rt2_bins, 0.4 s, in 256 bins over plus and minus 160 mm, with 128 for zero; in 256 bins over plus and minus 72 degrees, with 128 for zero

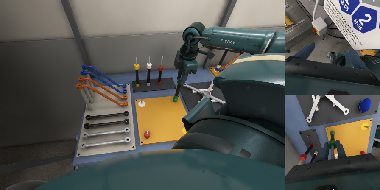R 311 -492 154, 0 0 -100, -84 54 0, 24. L 107 322 525, 54 -2 -84, 9 -99 8, 110. Base. Head -42 48. Camera 88 -53 561, 50 -45 -74, -67 -74 0

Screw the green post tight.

0 128 128 128 128 128 128 170 128 128 128 128 128 128 0 128 128 128 128 128
